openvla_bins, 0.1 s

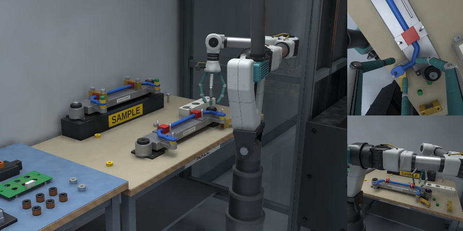R 185 -69 2369, -2 98 22, 14 -21 97, 56, tips 0 -34 199, 30 18 200, -30 17 199. Base. Camera 1648, 0 -95 -32

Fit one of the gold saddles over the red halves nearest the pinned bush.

141 127 132 132 107 122 81 128 128 128 128 128 128 128 128 128 128 128 128
